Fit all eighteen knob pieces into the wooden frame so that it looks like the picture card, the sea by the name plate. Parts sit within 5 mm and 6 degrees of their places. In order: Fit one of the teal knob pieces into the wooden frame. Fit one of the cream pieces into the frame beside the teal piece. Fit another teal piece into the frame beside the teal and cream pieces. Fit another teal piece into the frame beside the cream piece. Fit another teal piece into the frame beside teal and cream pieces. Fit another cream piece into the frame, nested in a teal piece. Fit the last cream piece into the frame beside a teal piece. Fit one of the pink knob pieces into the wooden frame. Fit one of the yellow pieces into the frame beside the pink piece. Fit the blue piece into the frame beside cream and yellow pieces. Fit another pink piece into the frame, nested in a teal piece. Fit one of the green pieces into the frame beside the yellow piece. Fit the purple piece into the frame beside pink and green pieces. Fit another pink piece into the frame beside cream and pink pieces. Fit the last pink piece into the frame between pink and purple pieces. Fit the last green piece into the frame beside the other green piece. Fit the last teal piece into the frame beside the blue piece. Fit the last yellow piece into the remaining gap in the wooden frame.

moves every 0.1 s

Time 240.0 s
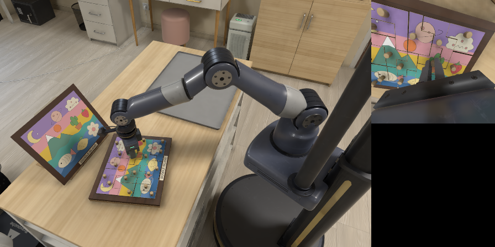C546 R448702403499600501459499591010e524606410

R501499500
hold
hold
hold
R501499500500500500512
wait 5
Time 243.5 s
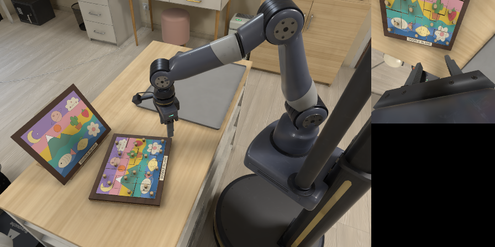C546 R483667406500600500459500591059e559572413

done
